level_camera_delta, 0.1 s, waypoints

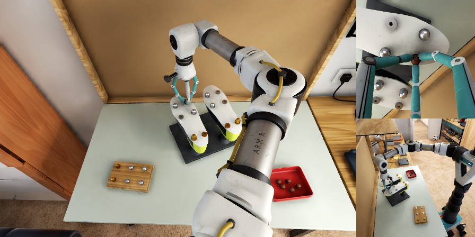R -11 668 618, 0 100 0, -16 0 99, 14, tips 0 -13 199, 13 6 200, -11 6 199. Camera 852, -6 79 61, 100 7 0

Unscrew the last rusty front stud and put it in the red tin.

R499500501501505500487t500502499i497499499m502499499
